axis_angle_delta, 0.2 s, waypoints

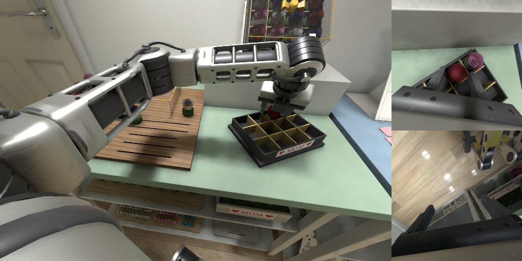R 221 -360 93, 0 0 -100, 0 100 0, 110. L 577 53 63, 49 6 -87, 12 -99 0, 54. Base. Head 32 42. Camera 110 44 345, 62 39 -68, 53 -85 0

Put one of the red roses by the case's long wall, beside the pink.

left position: 0.0 0.1 1.5; rotation: -0.66 0.71 -0.23 0.1; gripper: 6.1
